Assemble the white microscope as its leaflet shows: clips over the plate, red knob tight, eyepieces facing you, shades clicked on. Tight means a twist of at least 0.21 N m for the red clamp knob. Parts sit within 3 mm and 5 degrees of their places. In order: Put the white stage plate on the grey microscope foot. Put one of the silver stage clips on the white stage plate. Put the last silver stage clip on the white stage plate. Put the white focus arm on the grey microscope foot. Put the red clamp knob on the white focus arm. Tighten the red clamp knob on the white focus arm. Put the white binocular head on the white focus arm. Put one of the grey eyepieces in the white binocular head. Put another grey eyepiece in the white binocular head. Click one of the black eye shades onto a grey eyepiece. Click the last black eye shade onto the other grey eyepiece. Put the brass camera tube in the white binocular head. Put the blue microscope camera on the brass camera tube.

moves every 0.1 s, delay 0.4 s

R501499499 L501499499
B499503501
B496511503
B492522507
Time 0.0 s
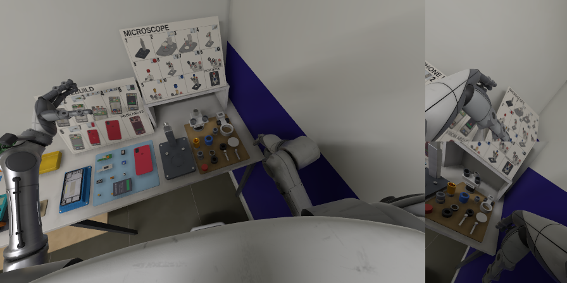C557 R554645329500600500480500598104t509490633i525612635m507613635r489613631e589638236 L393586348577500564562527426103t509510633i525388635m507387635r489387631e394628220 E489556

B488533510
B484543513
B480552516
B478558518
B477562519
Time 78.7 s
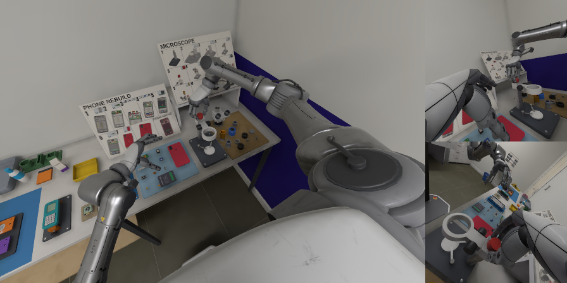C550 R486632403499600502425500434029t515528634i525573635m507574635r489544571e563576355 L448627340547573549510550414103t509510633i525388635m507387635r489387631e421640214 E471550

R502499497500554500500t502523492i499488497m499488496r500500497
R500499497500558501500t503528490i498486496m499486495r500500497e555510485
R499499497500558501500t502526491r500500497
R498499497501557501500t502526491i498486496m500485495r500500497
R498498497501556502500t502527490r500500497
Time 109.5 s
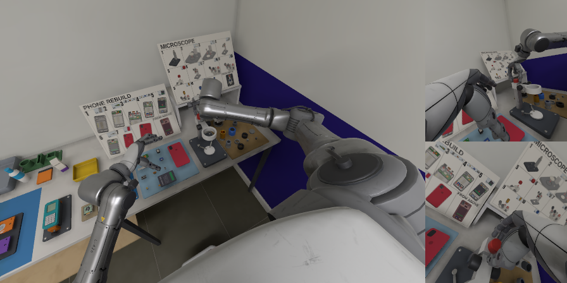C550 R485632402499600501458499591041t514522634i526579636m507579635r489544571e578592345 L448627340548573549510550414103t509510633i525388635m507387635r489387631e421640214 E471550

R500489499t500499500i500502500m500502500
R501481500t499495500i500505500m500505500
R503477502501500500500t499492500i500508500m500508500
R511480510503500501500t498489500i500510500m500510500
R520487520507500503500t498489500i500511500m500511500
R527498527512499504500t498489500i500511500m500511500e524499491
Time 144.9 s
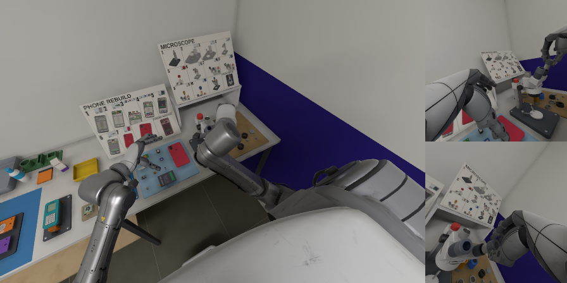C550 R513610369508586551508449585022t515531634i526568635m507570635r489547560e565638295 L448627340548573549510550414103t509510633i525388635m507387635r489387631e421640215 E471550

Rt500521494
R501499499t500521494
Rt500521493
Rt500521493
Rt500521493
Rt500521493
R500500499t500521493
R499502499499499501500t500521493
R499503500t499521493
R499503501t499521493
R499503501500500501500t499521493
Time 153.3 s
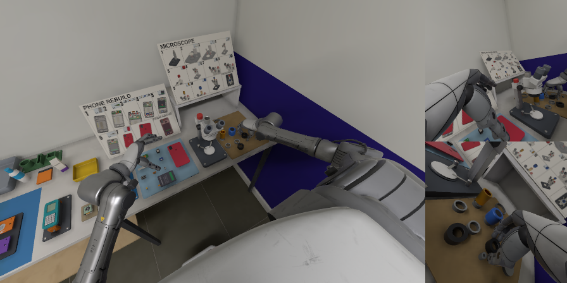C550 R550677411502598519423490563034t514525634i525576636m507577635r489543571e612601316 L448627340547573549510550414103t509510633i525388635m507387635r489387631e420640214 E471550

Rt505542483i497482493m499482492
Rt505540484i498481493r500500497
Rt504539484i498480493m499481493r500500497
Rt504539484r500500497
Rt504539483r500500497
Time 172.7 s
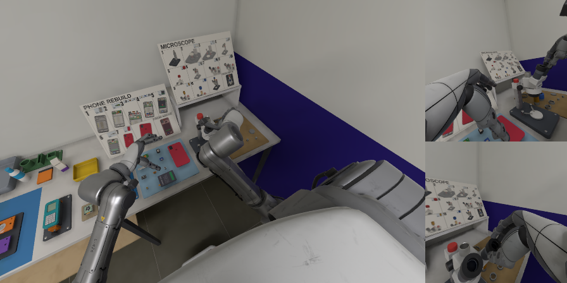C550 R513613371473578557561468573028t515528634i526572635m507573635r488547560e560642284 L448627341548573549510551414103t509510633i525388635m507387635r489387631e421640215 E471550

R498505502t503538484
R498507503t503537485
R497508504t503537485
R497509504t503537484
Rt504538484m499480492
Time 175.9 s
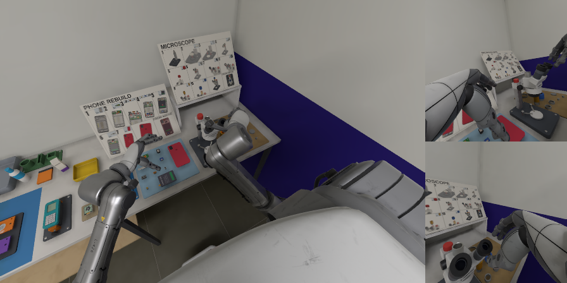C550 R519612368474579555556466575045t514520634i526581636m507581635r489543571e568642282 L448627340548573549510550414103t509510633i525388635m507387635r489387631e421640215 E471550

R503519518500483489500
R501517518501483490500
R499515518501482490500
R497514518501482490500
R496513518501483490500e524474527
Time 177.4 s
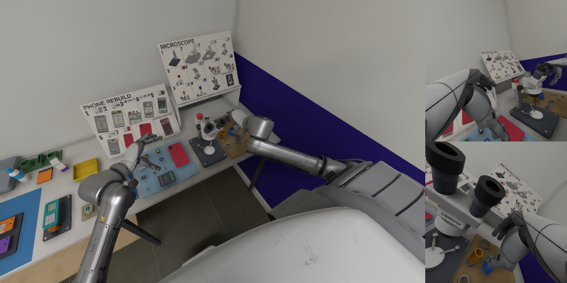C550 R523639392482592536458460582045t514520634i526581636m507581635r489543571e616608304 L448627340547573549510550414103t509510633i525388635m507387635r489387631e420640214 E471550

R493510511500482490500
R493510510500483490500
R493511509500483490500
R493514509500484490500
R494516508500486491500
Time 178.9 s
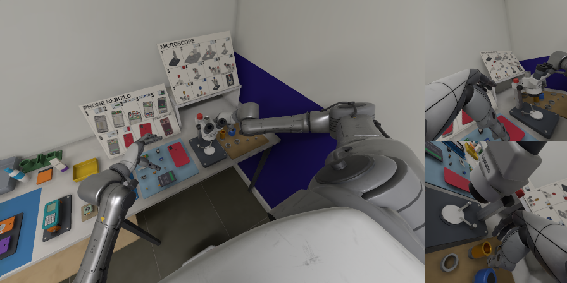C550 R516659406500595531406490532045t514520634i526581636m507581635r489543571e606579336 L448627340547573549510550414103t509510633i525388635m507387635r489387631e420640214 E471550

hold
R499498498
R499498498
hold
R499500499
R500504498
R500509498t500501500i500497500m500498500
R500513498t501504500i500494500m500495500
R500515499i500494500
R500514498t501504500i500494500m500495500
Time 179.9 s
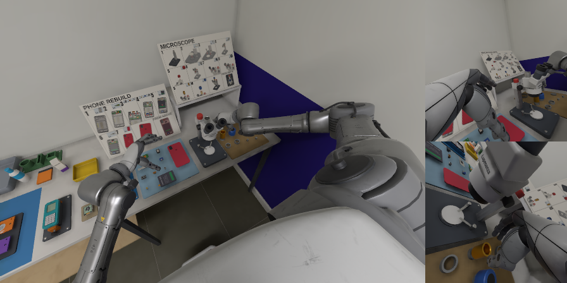C550 R516659406500595531406490532045t514520634i526581636m507581635r489543571e606580336 L448627340548573549510550414103t509510633i525388635m507387635r489387631e420640214 E471550

R500512498t501504500i500494500m500495500
R500506498i500494500m500495500
R500502499t501504500i500494500m500495500
Rt500499500i500494500m500499500
Rt500501500i500498500m500499500
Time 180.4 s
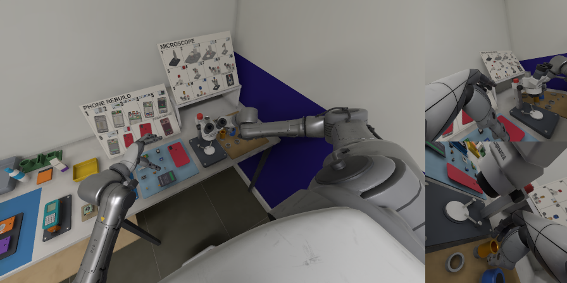C550 R516666406500595531406490532035t514524634i526575636m507576635r489543571e604585335 L448627340547573549510550414103t509510633i525388635m507387635r489387631e420640214 E471550

Rt501509498i499496498m500496498r500500499
Rt502518496i498493497m500493497r500500497
Rt501516496
Rt501516497i499492498m499493498r500500497
R499497498t501516497m499492498r500500497
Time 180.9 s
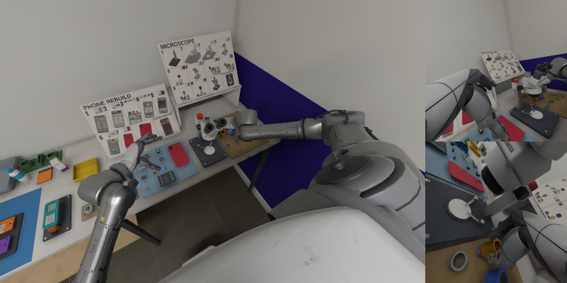C550 R516668406500595531406490532029t514525634i526568636m507572636r489543571e604586335 L448627340548573549510550414103t509510633i525388635m507387635r489387631e420640214 E471550

R499494499t501516496r500500497
R499489499t501516496i498491497m500492497r500500497
R500483499t501517495r500501497
R500477498t501517495r500501497
R501468497500499500500t501519495i498491497m500491497r500501497
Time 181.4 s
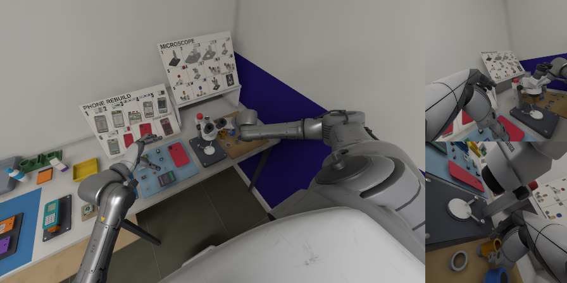C550 R516668406500595531406490532026t515527634i526568636m506571635r489543567e604586335 L448627340548573549510550414103t509510633i525388635m507387635r489387631e420640214 E471550

R501459496500498500500t501521494i498490497m500491496
R501452496501497500500t501521494i498489497m500490496r500501498
R501450494501497500500t501521494
R500449492501496500500t501521494r499502499e509456504
R498448490501496500500t501521494
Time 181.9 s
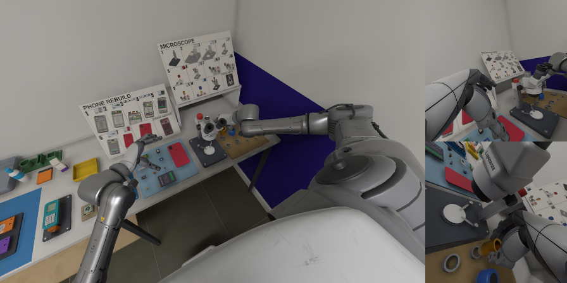C550 R516658405500595531406490531026t515527634i526568635m506571635r489544562e606579336 L448627340548573549510550414103t509510633i525388635m507387635r489387631e420640214 E471550

R495448489501497500500t501521494
R493449488500497500500t501521494
R489451485499497499500t501521494
R485453483499497499500t501521494m500491497
R479457480498497499500t501521494
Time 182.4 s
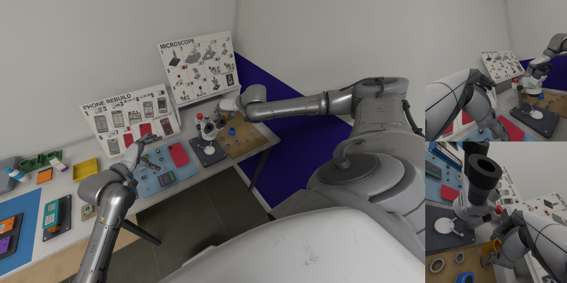C550 R516633403498594534404489525026t515527634i525568636m507571635r489547560e612559337 L448627340548573549510550414103t509510633i525388635m507387635r489387631e420640214 E471550

R474462478498497499500t501521494
R468471475498497499500t501521494
R466482475t501521494
R471494480499498500500t501521494
R479504485t501521494
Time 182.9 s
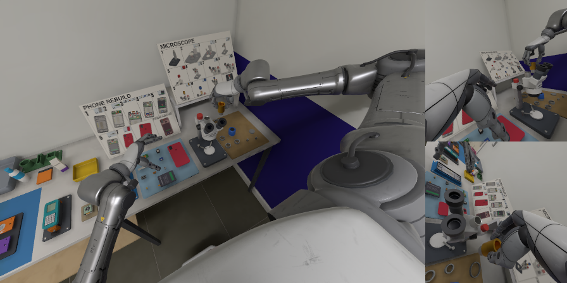C550 R511612397497594533403490521026t515527634i525568636m507571635r488547560e613544337 L448627340548573549510550414103t509510633i525388635m507387635r489387631e420640214 E471550

R489507492t500521494
R496506495t500521494
R499502497t500521494
Rt500521494
Rt500521494
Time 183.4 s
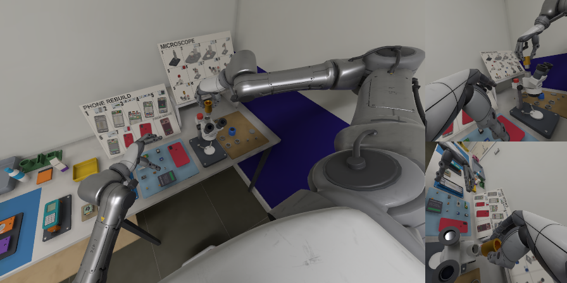C550 R497602386497595531402492517026t515527634i525568636m507571635r488547560e606546343 L448627340548573549510550414103t509510633i525388635m507387635r489387631e421640214 E471550

Rt500521494
Rt500521494
Rt500521494
Rt500521494
R500500499499500500500t500521494
R500502499498500500500t500521494
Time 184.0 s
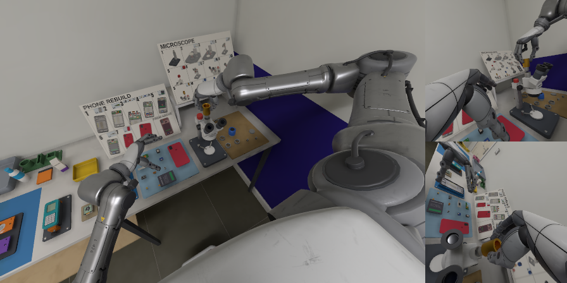C550 R495605385497595530402491517026t515527634i525568636m507571635r488547560e606548343 L448627340548573549510550414103t509510633i525388635m507387635r489387631e420640214 E471550

R500503499498500500500t500521494
R500503498t500521494
R500504498t500521494
R500504498t500521494
R500504498t500521494
R500504498t500521494
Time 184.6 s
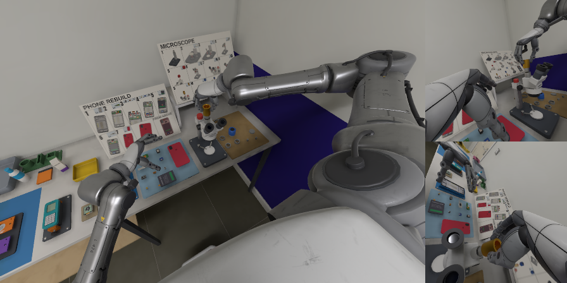C550 R495606385497596528402492517026t515527634i525568636m507571635r488547560e605548343 L448627340548573549510550414103t509510633i525388635m507387635r489387631e420640214 E471550

R500504498t500521494
R500504499t500521494
R499503498500500500500t500521494
R499503498t499521494e497501502
R499503498t499521494e497501502
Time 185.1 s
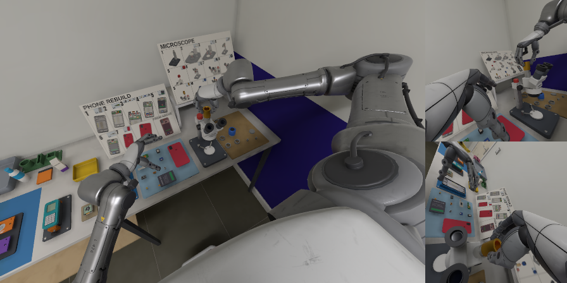C550 R495609385497596528402492517026t515527634i525568636m507571635r488547560e605549343 L448627340548573549510550414103t509510633i525388635m507387635r489387631e420640214 E471550

R500503499t499521494e497500502
R500502498t499521494e497502502
Rt499521494
Rt499521494
Rt499521494
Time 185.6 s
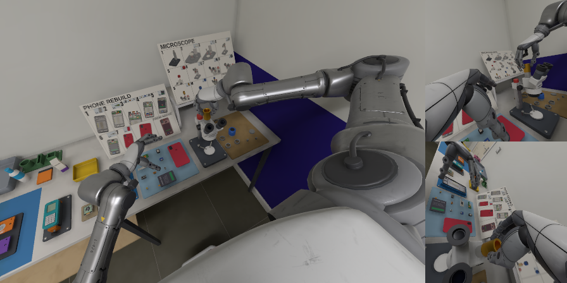C550 R495612385497596528402492518026t515527634i525568636m507571635r488547560e605551344 L448627340548573549510550414103t509510633i525388635m507387635r489387631e420640214 E471550

Rt499516496i499492497m499493497
Rt500505499i500497499m500497499
Rt500499500i500501500m500501500
hold
R500499499i499501500m500501500
Rt500499500i500501500m500501500
Rt500497500i500503500m500503500
Rt499493500i500509500m500507500r500499503
Rt499495500i500511500r501497506
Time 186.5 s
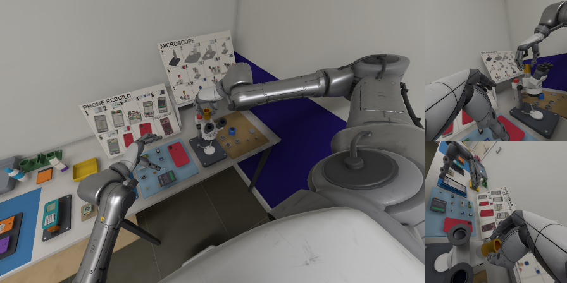C550 R495612385497596528402492517030t514525634i525570636m507573635r488547560e605550344 L448627340548573549510550414103t509510633i525388635m507387635r489387631e420640214 E471550

Rt500498500i500507500r501497507
Rt500501500r500498507
R499497498t500502500r500500505
R499494498
R500489498t500499500i500501500m500502500r500500502
R500481498t499495500i500505500m500505500
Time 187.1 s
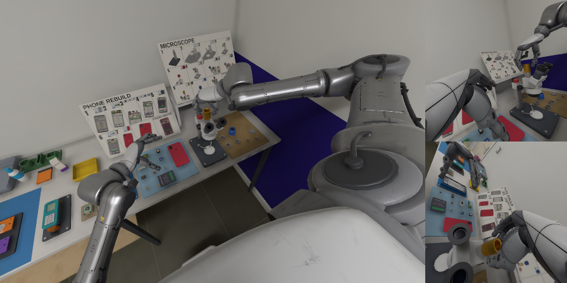C550 R495612385497596528402492517044t514520634i526580636m507580635r489544567e605550344 L448627340548573549510550414103t509510633i525388635m507387635r489387631e420640214 E471550

R500476501t499493500i500507500m500507500
R503479511
R509488522
R515501530501500500500
R521513533502500500500
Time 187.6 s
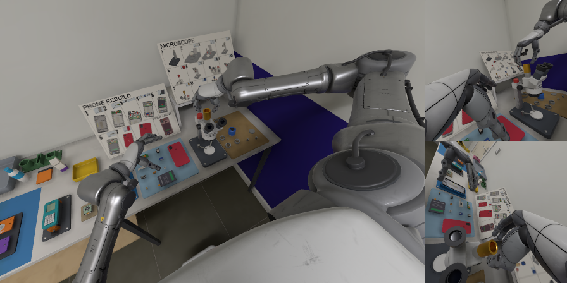C550 R495606385497596528402492517048t513519634i526583636m507583636r489543571e605548343 L448627340548573549510550414103t509510633i525388635m507387635r489387631e420640214 E471550

R524524531503500500500
R525529526503499501500
R525534521503499501500
R525536517503500500500
R524538513502500500500
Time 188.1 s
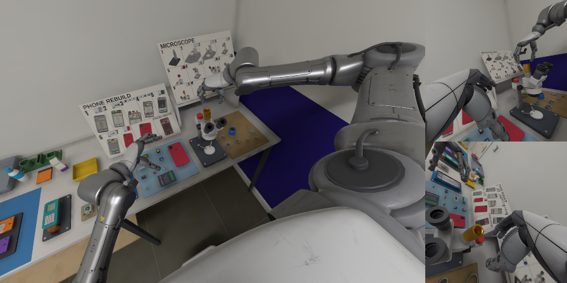C550 R502606399497596529402492517056t513515634i526587636m507587636r489543571e606543343 L448627340547573549510550414103t509510633i525388635m507387635r489387631e421640214 E471550

R524539511502500500500
R524541509
R523541507e497514501
R522542505
R520542503501499499500
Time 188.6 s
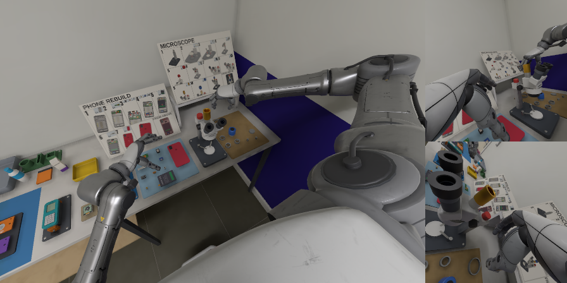C550 R513623409496594533402490516056t513515634i526587636m507587636r489543571e608549341 L448627340547573549510550414103t509510633i525388635m507387635r489387631e420640214 E471550

R518542501
R515539501
R512532500
R506523499
R503514498
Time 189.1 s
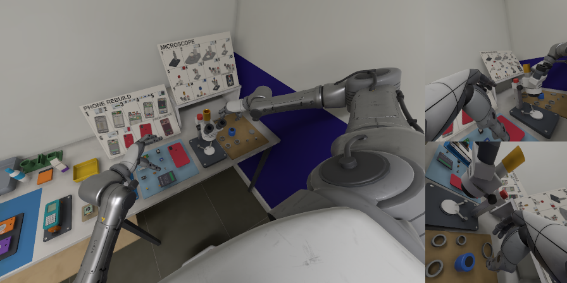C550 R526648413496594534402490515056t513515634i526587636m507587636r489543571e608557341 L448628340547573549510550414103t509510633i525388635m507387635r489387631e420640214 E471550

R500507498
R500501499
R499499498
hold
hold
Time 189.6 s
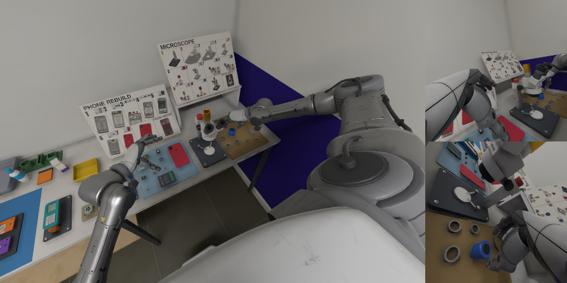C550 R531662414496594534402490515056t513515634i526587636m507587636r489543571e604563342 L448628340547573549510550414103t509510633i525388635m507387635r489387631e420640214 E471550

hold
R499498498
hold
R499498497
R499498497
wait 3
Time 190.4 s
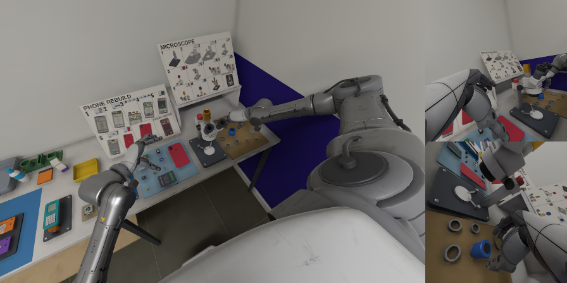C550 R531663414496594534402491515056t513515634i526587636m507587636r489543571e604564342 L448628340548573549510550414103t509510633i525388635m507387635r489387631e420640214 E471550

R499499498
R499503498
R499509497t501503500i500498500m500498500
R499513497500500501500t501507500i500495500m500495500
R499515498t501506500m500495500
R499514498t501505500i500494500m500495500
R499512497t501504500i500494500m500495500
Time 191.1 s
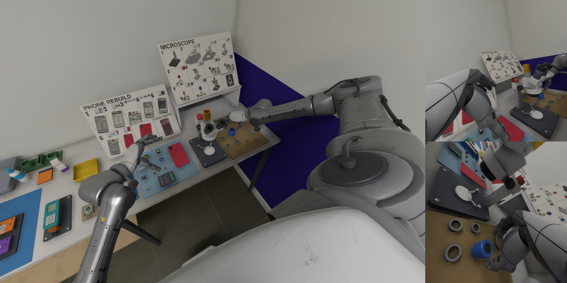C550 R531664414496594534402491515056t513515634i526587636m507587636r489543571e604564343 L448628340548573549510550414103t509510633i525388635m507387635r489387631e420640214 E471550

R499506498t500498500i500494500m500495500e497508500
Ri500493500m500495500e499506500
Ri500493500m500494500
Ri500493500m500494500
Rt500502500i500498500m500499500
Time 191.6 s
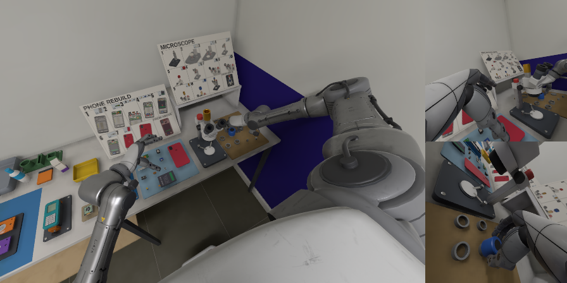C550 R531671414495594534402490515041t514522634i526579636m507579636r489543571e600566344 L448628340547573549510550414103t509510633i525388635m507387635r489387631e420640214 E471550

Rt501512498i499496498m500497498r500500499
Rt502520496i499492497m500494497r500500497
Rt502524495i498489496m500491496
Rt502522496r500500497
R498494497t502522496i498487497m499489497r500500497e501500499
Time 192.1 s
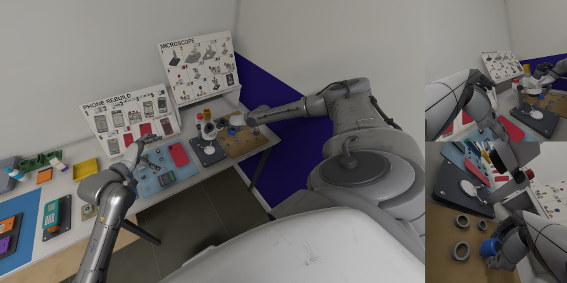C550 R531670414495594534402490515039t513518634i526573636m507574636r489543571e600566344 L448627340548573549510550414103t509510633i525388635m507387635r489387631e420640214 E471550

R498489497t502522495m499490497r500500497
R499484497t502522495r500500497
R498479496t502522495r500501497
R497470495t501522495r500501497
R495462493t501522495r500501497
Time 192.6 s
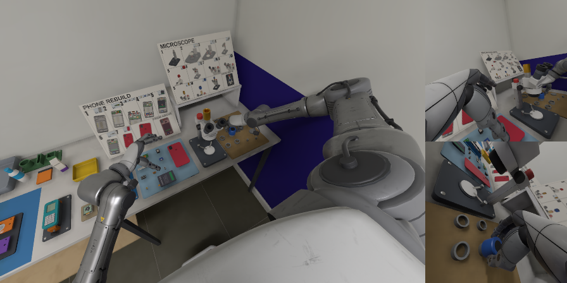C550 R531670414495594534402490515036t514521634i526573635m507574635r489544567e600567344 L448627340548573549510550414103t509510633i525388635m507387635r489387631e420640214 E471550

R493456492501501499500t501522495
R490453490t501522495r500501498
R489452489501501499500t501522495
R488452489t501522495r500502499
R487453488501500500500t501522495
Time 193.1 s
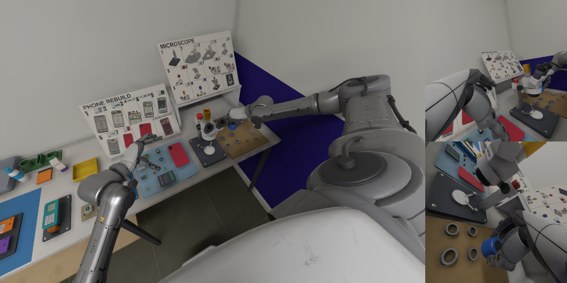C550 R530656413496594534402490515036t514521634i526572636m506574635r489545562e606562341 L448627340548573549510550414103t509510633i525388635m507387635r489387631e420640214 E471550

R486453488501500500500t501522495
R484454486t501522495
R483454485500501499500t501522495
R481456484t501522495
R480457483t501522495
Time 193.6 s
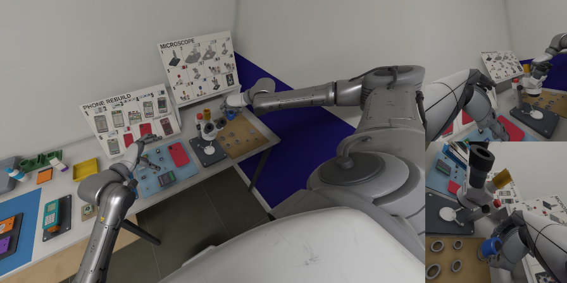C550 R524632408498593536402491516036t514521634i526572636m506574635r489547560e613554337 L448627340548573549510550414103t509510633i525388635m507387635r489387631e420640214 E471550

R478459481501500500500t501522495
R476461480501501499500t501522495
R473465477t501522495
R469468475t500522495
R467477474501500500500t500522495
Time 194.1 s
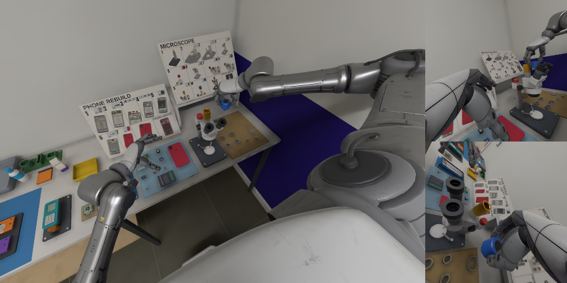C550 R515609401499593536402492517036t514521634i526572636m506574635r489547560e614545336 L448627340548573549510550414103t509510633i525388635m507387635r489387631e420640214 E471550

R468487474t500522495
R475499479t500522495
R483507486t500522495
R491509492t500522495
R497506496t500522495
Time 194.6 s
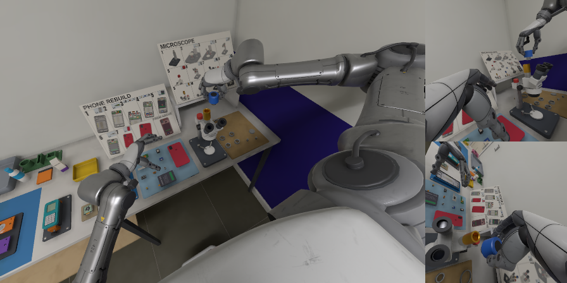C550 R500594389500593538402493518036t514521634i526572636m506574635r489547560e610543340 L448627340548573549510550414103t509510633i525388635m507387635r489387631e420640214 E471550

Rt500522495
Rt500522495
Rt500522495
Rt500522495
Rt500522495
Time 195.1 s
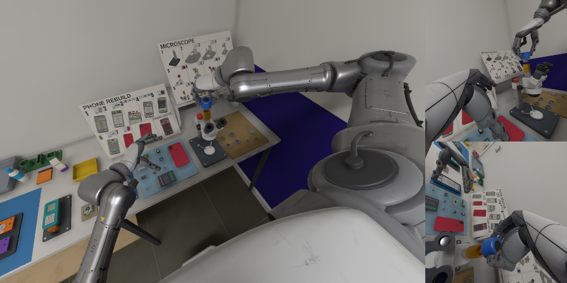C550 R494597384500593538402493518036t514521634i526572636m506574635r489547560e605548343 L448627340547573549510550414103t509510633i525388635m507387635r489387631e421640214 E471550

Rt500522495
Rt500522495
Rt500522495
Rt500522495
R500499498t499522495
Rt499522495m500491497
Rt499522495
Rt499522495
Rt499522495
R500500498499500499500t499522495
R500501499498500499500t499522495
R500503499498500500500t499522495
R500504499498500500500t499522495
